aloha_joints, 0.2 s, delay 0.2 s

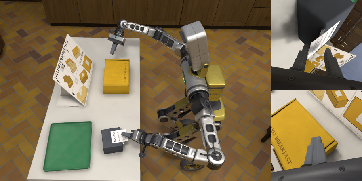R joints 77 57 -51 75 -71 80 -44, 562 -296 158, 37 64 -67, 87 -50 0, 0. L joints 116 95 -119 120 -83 27 99, 471 319 88, 75 -46 -48, 57 8 82, 33. Torso joints 236. Base. Camera 460 991 1287, -4 -64 -77, -100 3 2
[2.020, 1.658, -2.073, 2.095, -1.441, 0.479, 1.731, 0.30, 1.348, 0.998, -0.893, 1.302, -1.240, 1.405, -0.763, 0.00, 0.236, 0.000, 0.000, 0.000]

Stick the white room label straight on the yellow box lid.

[2.019, 1.655, -2.075, 2.090, -1.437, 0.477, 1.728, 0.05, 1.350, 0.993, -0.894, 1.294, -1.242, 1.407, -0.766, 0.00, 0.235, 0.000, 0.000, 0.000]
